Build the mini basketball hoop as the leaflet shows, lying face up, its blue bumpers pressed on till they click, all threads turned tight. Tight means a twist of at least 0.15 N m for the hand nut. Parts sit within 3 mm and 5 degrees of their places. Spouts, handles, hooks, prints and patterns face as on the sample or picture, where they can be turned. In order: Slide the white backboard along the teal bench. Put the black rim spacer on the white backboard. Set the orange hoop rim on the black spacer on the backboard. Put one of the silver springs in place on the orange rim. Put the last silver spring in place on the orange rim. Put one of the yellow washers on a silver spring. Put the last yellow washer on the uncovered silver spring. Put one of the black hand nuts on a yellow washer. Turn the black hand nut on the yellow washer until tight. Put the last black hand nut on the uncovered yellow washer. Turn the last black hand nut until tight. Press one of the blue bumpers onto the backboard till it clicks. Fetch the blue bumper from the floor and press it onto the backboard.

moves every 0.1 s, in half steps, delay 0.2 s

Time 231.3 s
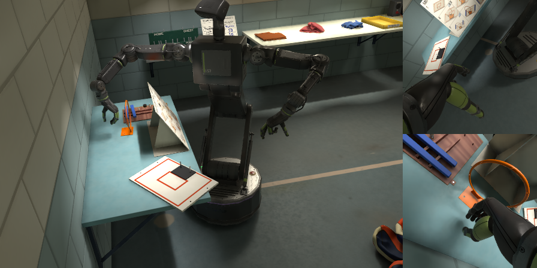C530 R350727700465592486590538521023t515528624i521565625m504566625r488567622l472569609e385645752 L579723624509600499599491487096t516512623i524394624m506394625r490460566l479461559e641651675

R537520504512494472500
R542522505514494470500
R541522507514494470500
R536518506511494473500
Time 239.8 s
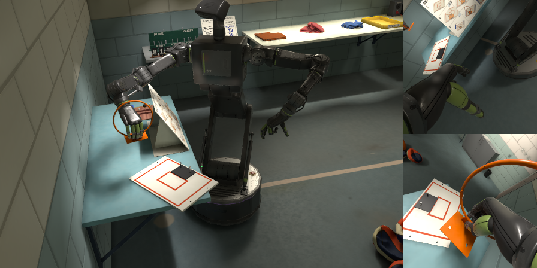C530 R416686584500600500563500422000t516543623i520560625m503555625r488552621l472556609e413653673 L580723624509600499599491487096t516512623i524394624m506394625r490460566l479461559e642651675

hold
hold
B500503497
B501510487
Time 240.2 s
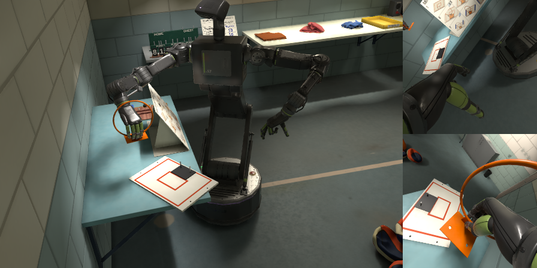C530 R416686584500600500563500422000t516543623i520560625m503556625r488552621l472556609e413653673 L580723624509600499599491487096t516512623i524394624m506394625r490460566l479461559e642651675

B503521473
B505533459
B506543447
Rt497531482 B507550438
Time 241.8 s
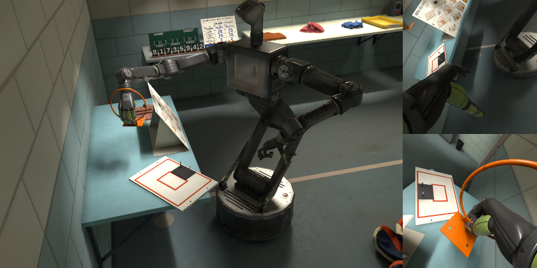C530 R406686618500600500515500401000t515543623i520560625m503556625r488553621l472556609e447653698 L567723571507600495579491439096t516512623i524394624m506394625r490460566l479461559e646651585

hold
hold
hold
hold
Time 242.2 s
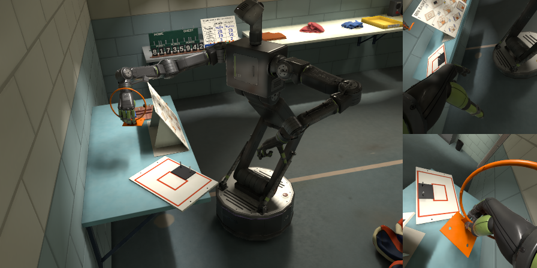C530 R405686619500600500515500401000t515543623i520559624m503556625r488553621l472556609e447653697 L567723572507600494579491440096t516512623i524394624m506394625r490460566l479461559e646651585

hold
hold
R513506492500504500500
R528518478500510500500
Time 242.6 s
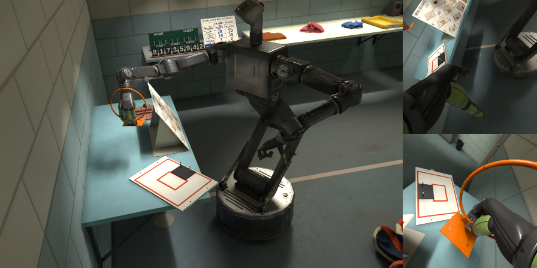C530 R406686619500600500515500401000t515543623i520559624m503556625r488553621l472556609e447653697 L567723571507600495579491440096t516512623i524394624m506394625r490460566l479461559e646651585

R542530466500514502500
R546532462498516502500
R539526469498514500500
R527518482498512500500
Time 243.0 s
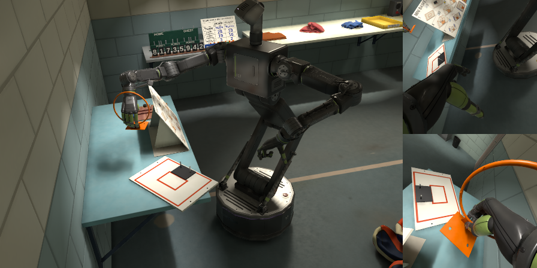C530 R412692613499600500507500400000t515543623i520559624m503556625r488553621l472556609e448659698 L567723571507600495579491440096t516512623i524394624m506394625r490460566l479461559e646651585

R527516484498510502500
R534522479498510502500t496530483m502486492
R549532469498516502500
R564542461498522502500
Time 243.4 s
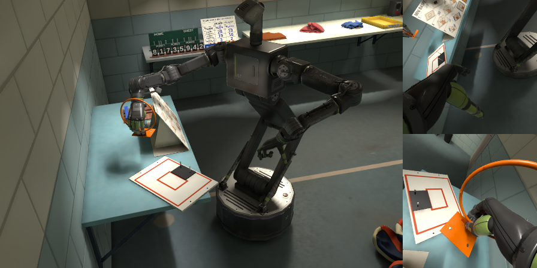C530 R418697607499600499498499400000t515543623i520559624m502556625r488553622l472556609e449664699 L567723571507600495579491440096t516512623i524394624m506394625r490460566l479461559e646651585

R577548459498522500500
R579548459498524500500e519530483
R581548461498526502500e522528477
R580546465498524502500
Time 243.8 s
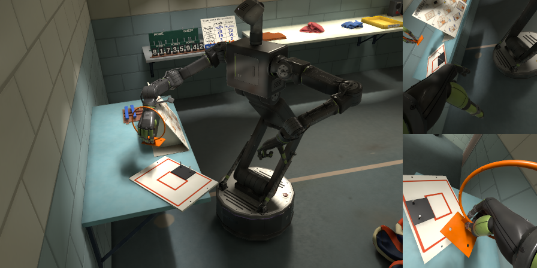C530 R432707599498600498483498402000t514542623i520559624m500555625r487553621l472556609e452671696 L567723571507600495579491440096t516512623i524394624m506394625r490460566l479461559e646651585

R571540470498522500500
R558532476498518500500
R539520486498512500500
R529512492500510500500
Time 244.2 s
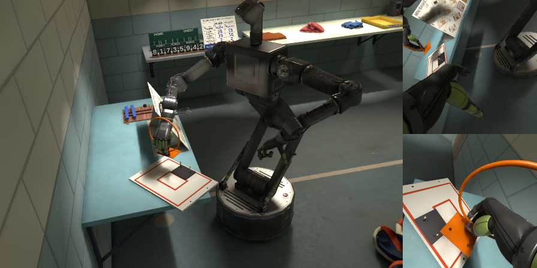C530 R448717591497600498465497406000t514542623i520559624m501555624r487553621l472556609e458678691 L567723571507600495579491440096t516512623i524394624m506394625r490460566l479461559e646651585

R534514489500512500500
R543522486500512500500
R534534489500510500500
R517538496500506502500
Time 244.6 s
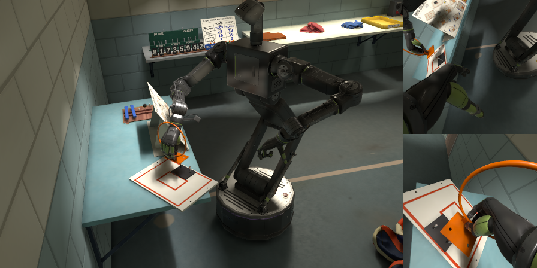C530 R456722588496600498457496410000t514542623i520559624m501555624r487553621l472556609e462681687 L567723571507600495579491440096t516512623i524394624m506394625r490460566l479461559e646651585

R506522501
Rt497531483i500480491m504486492
hold
hold
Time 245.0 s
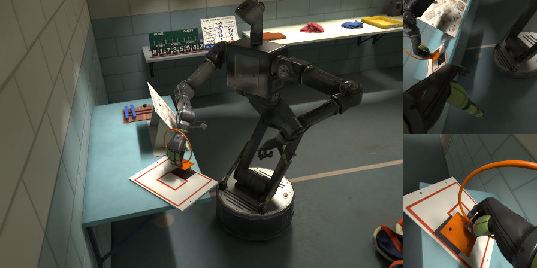C530 R459729586496600498454496411000t514542623i520559624m501555624r487553621l472556609e465684686 L567723571507600495579491440096t516512623i524394624m506394625r490460566l479461559e646651585

Ri503478490r500499499
R500496502
R498498500503500496500
R498504498505498491500t498532482i501481491r500498499
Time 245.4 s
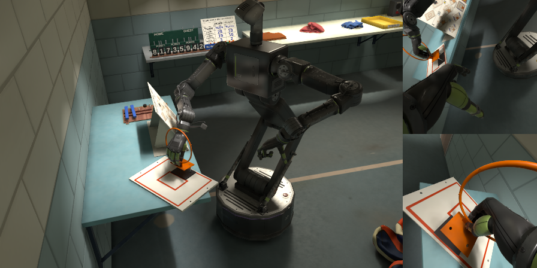C530 R459728586496600498454496411000t513542623i517559624m501555624r487552621l472556609e465684686 L567723571507600495579491439096t516512623i524394624m506394625r490460566l479461559e646651585

R498506498505496491500
R500506500503498494500t499534481i499485493r500497499
R500506502i496490496
R502508502
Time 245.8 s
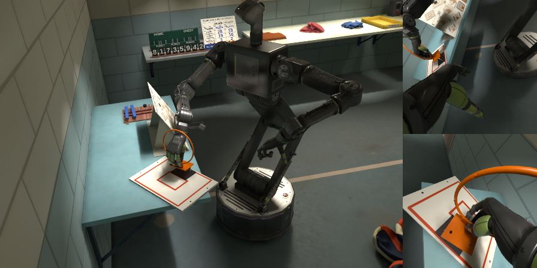C530 R459730586500600501455501411000t512540624i525555623m501555624r487554621l472556609e466683685 L567723571507600495579491440096t516512623i524394624m506394625r490460566l479461559e646651585

R501508504t502535481i497488495m504485492
R502508502i498485493r501497499
R500506502t502533482m502486492
Rt503533482m496490495
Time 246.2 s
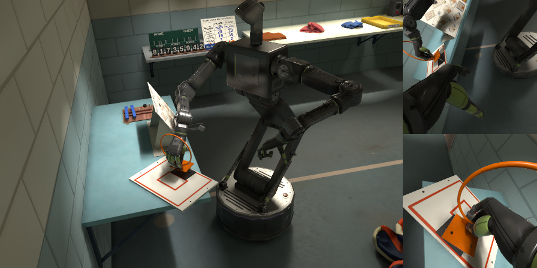C530 R459732586502600501455502411001t511541623i522558624m503555625r486555622l472556609e466684684 L567723571507600495579491440096t516512623i524394624m506394625r490460566l479461559e646651585

Rr501495498l501497499
Rt504533482m502486492r501494497
hold
R502508502500500500500e498496498
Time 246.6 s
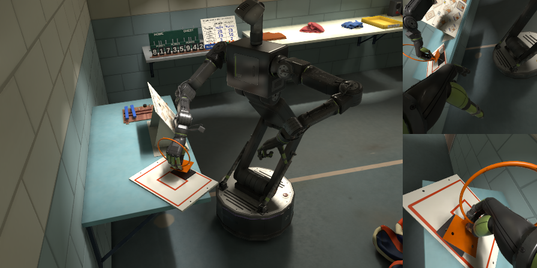C530 R459733585502600501455502411001t511541623i523557624m503556625r486556623l472557609e467684684 L567723571507600495579491440096t516512623i524394624m506394625r490460566l479461559e646651585

R502526502t505533482m499488493
R504534503
R504534503t505532483m499487493r502492497l500497499
R504522503t505529485i496480492m500484492r502489495l499497499
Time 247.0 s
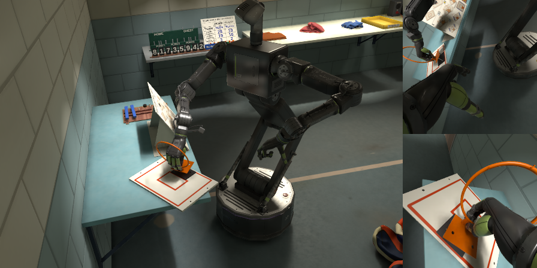C530 R459736585502600501455502411001t512542623i524559625m505557626r486557623l473556609e467684684 L567723571507600495579491440096t516512623i524394624m506394625r490460566l479461559e646651585

R503514505i496478491m500483491
Rt502515494i499488496m500491496r501494498l500498500
Rt501500500i502499500m501500500r501500500l501500500
Rt501498500i502501500m501502500r500503500l501503500
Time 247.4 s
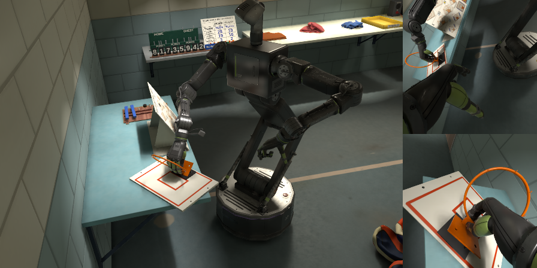C530 R459739585502600502456502410002t511544622i520562625m503558626r485558623l472556609e468685683 L567723571507600495579491439096t516512623i524394624m506394625r490460566l479461559e646651585

Rt500496500i502503499m501504499r500505499l501503500
R501506504t501489501i501505499m500507499r500510499l499511500
Rt502486501i499506499m500506498r502508498l498510500
Rt503484502i498505500m500504499r502504499l499509499
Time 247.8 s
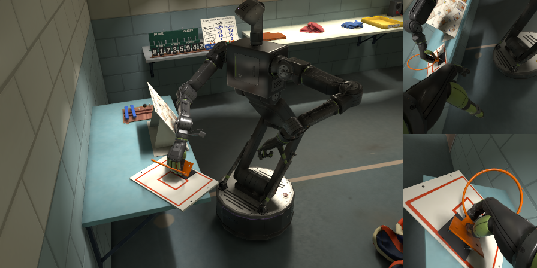C530 R460739585502600502456502410008t512541622i523566626m504561627r485561623l474560609e468685683 L567723571507600495579491440096t516512623i524394624m506394625r490460566l479461559e646651585

Rt504484502i498500500m500500499r502499499l500502500
Rt503486502i498495500m500499500l500499500
Rt503488502i499494500l500498500
Rt502490502r500499500
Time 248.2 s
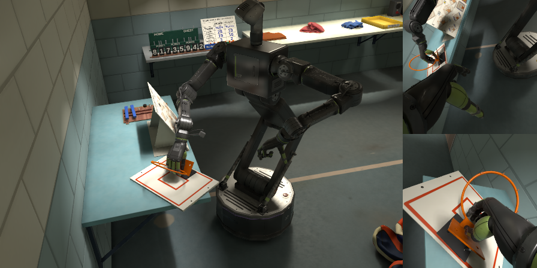C530 R459739585501600501455502410024t515530623i522571625m504567625r487567622l473570609e468685683 L567723571507600495579491440096t516512623i524394624m506394625r490460566l479461559e646651585

Rt502491502
Rt501493502
Rt501494502
hold
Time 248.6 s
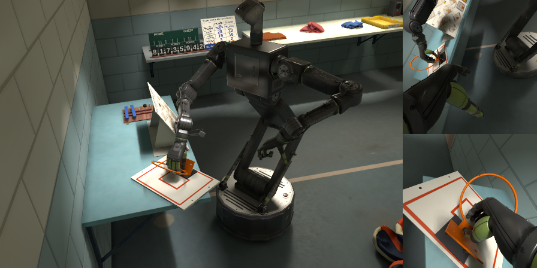C530 R459739585502600501455502411025t516526624i521566625m504566625r487566622l473568609e468685683 L567723571507600495579491439096t516512623i524394624m506394625r490460566l479461559e646651585

Rt500496502
hold
Rt500497501
Rt500498501
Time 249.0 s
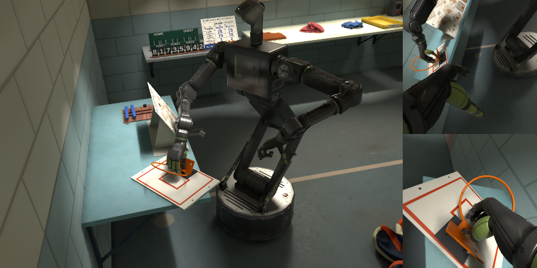C530 R460739585502600501455502411026t516525625i521565625m504566625r487566622l473568609e468685683 L567723571507600495579491440096t516512623i524394624m506394625r490460566l479461559e646651585

hold
Rt499499500
R499510504505500495500t499499500
R497510504508500489500t499499500
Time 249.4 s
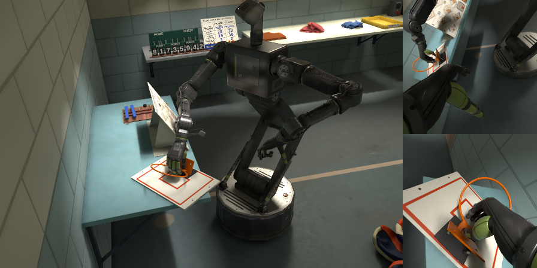C530 R460739585502600501455502410025t516526626i521565625m504566625r487566622l473568609e468685683 L567723571507600495579491440096t516512623i524394624m506394625r490460566l479461559e646651585

R498510502512500486500t500499500
R497510504517500482500t500499500
R497510504517502480500t500499500
R497508504517502480500t500502499r500497500l500497500
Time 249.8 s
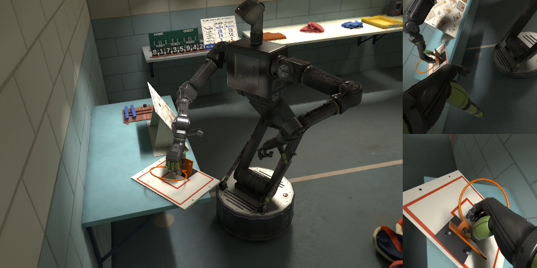C530 R460739585511599509456512411023t515528625i521565625m504566625r487566622l473568609e470682678 L567723571507600495579491440096t516512623i524394624m506394625r490460566l479461559e646651585

R501508506515500482500t501508498i500497499m500499499
R503504509513500484500t501515496i500493498m500497499r500496500l500496500e517468466
R501500508510502489500t503525491i499487496m500493498l500497500e510470473
R499498506505502493500t504534483i499483494m500491497r500498500e509480481
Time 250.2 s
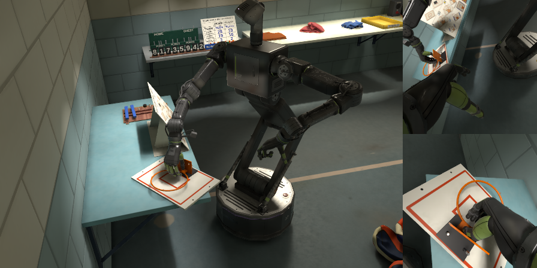C530 R460741585525595521459530414017t515532624i521564625m504565625r487563622l473565609e474676670 L567723571507600495579491439096t516512623i524394624m506394625r490460566l479461559e646651585

R501498504503500496500i499486494m500491497
Rt502515492i500489496m500495499
R500496502500500500500t502505498i500492498m500499501
Rt499482506i501505502m500505503
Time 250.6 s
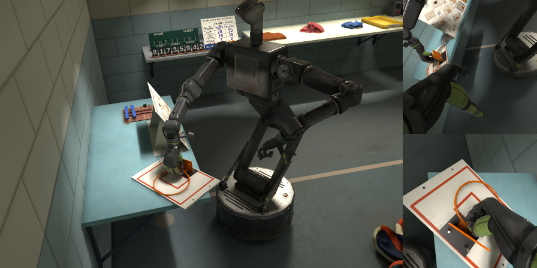C530 R461741586530592524460535415000t515552617i521558623m504557622r487561622l473563609e475673668 L567723571507600495579491439096t516512623i524394624m506394625r490460566l479461559e646651585

Rt499480506i500504502m500504502
Rt499483505
R500494502498500502500i500501501m500501501
R498484500493500505500t500498501e477498519
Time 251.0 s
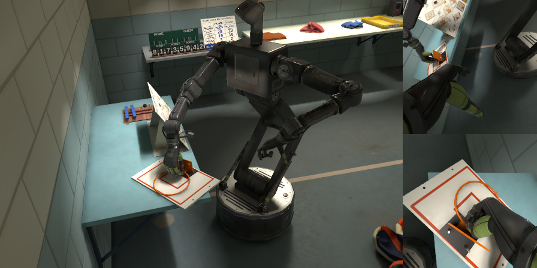C530 R461741586530592525460536415009t515537623i521561625m504560625r487561622l473563609e476673667 L567723571507600495579491440096t516512623i524394624m506394625r490460566l479461559e646651585

R496476499486500510500i500499500e459496532
R494468499484502514500
R490464499484504514500
R480458499485508516500i500499500
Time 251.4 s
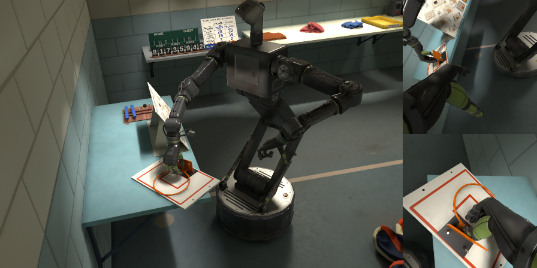C530 R460738585526595520459529414014t515532624i521562626m504561626r487561622l473563609e471673671 L567723571507600495579491440096t516512623i524394624m506394625r490460566l479461559e646651585

R470452500487514520500
R462448500489518523500
R458448500489518521500
R465458501491514517500
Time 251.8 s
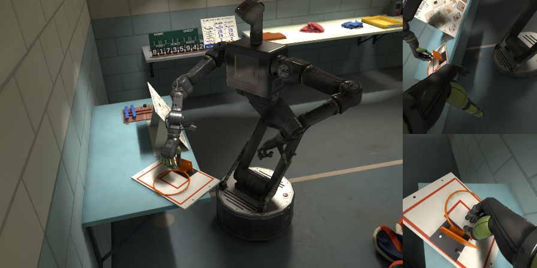C530 R455730584514599508450514414014t515532624i521561626m504561626r487561622l473563609e463671678 L567723571507600495579491440096t516512623i524394624m506394625r490460566l479461559e646651585

R476470500494510513500
R488482502
R495494503498502502500
hold
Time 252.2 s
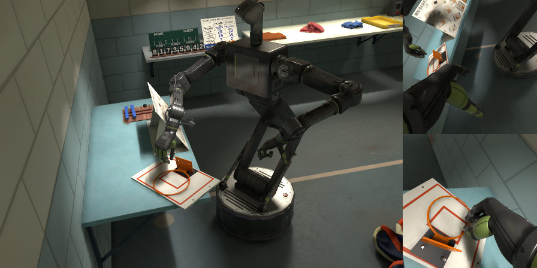C530 R447721583501600501440501420014t515532624i521560626m504561626r487561622l473563609e460668680 L567723571507600495579491440096t516512623i524394624m506394625r490460566l479461559e646651585

R502498502500500500500
Ri500501500
Rt500495502i499508502m500496497r500499499
Rt500481503i498523503m501485483r501488491l502495498
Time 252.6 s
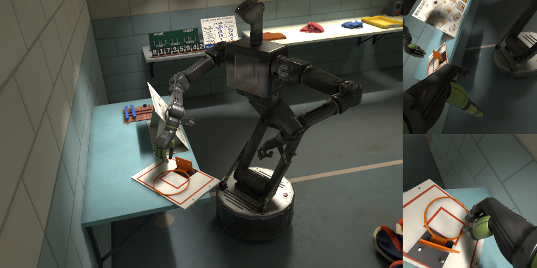C530 R446720583500600500439500421014t515532624i521560626m504561626r487561622l473563609e460668680 L567723571507600495579491440096t516512623i524394624m506394625r490460566l479461559e646651585

Rt500466501i496536500m502481464r502478472l506481486
Rt501462497i495536496m501488461r502480456l507474466
Ri498523495m501498468r501492460l504483456
Ri497510497m501500485r500500476l500495467
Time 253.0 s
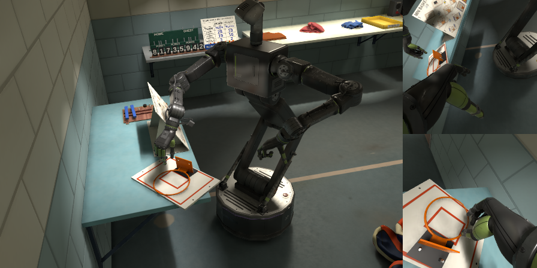C530 R446720583500600500439500421043t514508627i519589628m505543599r489543603l477550601e460668680 L567723571507600495579491440096t516512623i524394624m506394625r490460566l479461559e646651585

Rt500495499r500503490
Rm500500497r500500495
Rt500499500r500501497l501500498
R497498504t500515501i500489502r500500498
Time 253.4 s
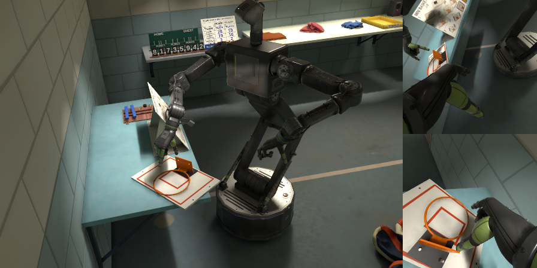C530 R447720583500600500439500421071t515488623i515606624m506542577r490540569l478539561e460668680 L567723571507600495579491440096t516512623i524394624m506394625r490460566l479461559e646651585

R491498505t500513501
R489498504t500512500i500487500
Rt500508496i500489493
Rt500511490i500489489
